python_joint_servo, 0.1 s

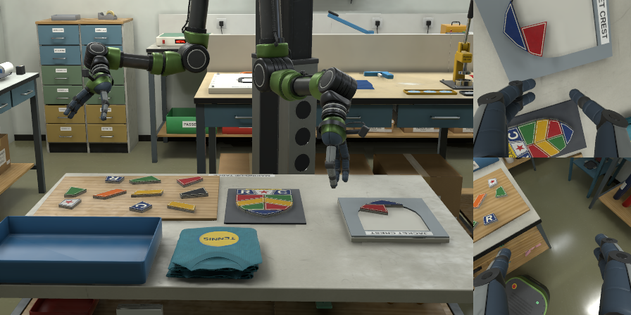R joints 11 0 99 56 -99 43, 542 -151 998, 54 36 -76, 52 -85 -2, 126, tips 0 -75 146, 12 74 147, -12 74 147. L joints 86 0 100 30 -64 126, 161 677 949, -2 15 -99, 78 62 8, 52, tips 0 36 145, 12 -34 147, -12 -34 146. Torso joints 780. Base. Camera 1111 1886 1435, -46 -84 -27, -87 48 0
right.servo_j([0.184, 0.004, 1.732, 0.984, -1.734, 0.750])
right.gripper.move(0.126)
right.move_thumb(0.000, -0.075, 0.146)
right.move_index(0.012, 0.074, 0.147)
right.move_middle(-0.012, 0.074, 0.147)
left.servo_j([1.496, -0.007, 1.739, 0.520, -1.123, 2.198])
left.gripper.move(0.052)
left.move_thumb(0.000, 0.036, 0.145)
left.move_index(0.012, -0.034, 0.147)
left.move_middle(-0.012, -0.034, 0.146)
torso.move(0.780)
base.move(0.000, 0.000, 0.000)

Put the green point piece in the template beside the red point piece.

right.servo_j([0.184, 0.003, 1.734, 0.985, -1.734, 0.749])
left.servo_j([1.358, -0.124, 1.854, 0.599, -1.059, 2.125])
left.move_middle(-0.012, -0.033, 0.146)
